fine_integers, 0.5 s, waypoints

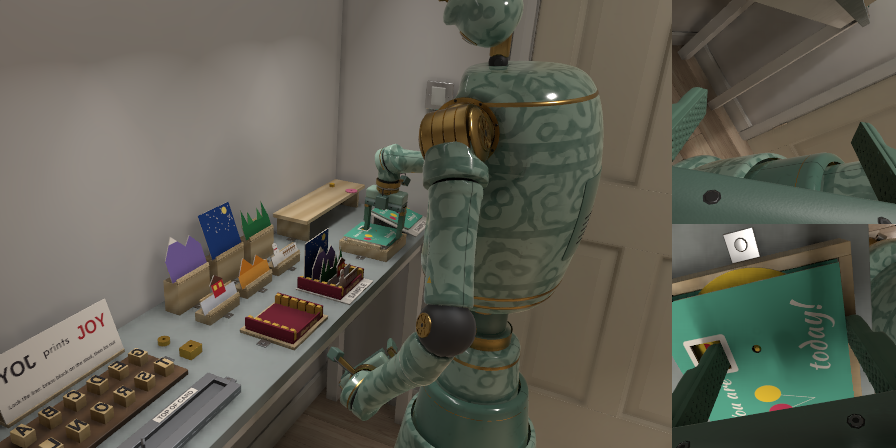R 374 -276 854, 4 0 -100, -100 -1 -4, 89. L 212 145 720, 33 -91 -25, -65 -41 64, 110. Base. Camera -226 1226 1508, 42 -83 -37, -89 -46 4
37378,-27640,85353,-22102,21859,-418,8866,21245,14543,71977,18473,-4669,8290,11000,0,0,0

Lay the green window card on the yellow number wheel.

37272,-27708,84505,-22102,21858,-423,9866,21254,14545,71972,18473,-4669,8290,11000,-3,-20,-2
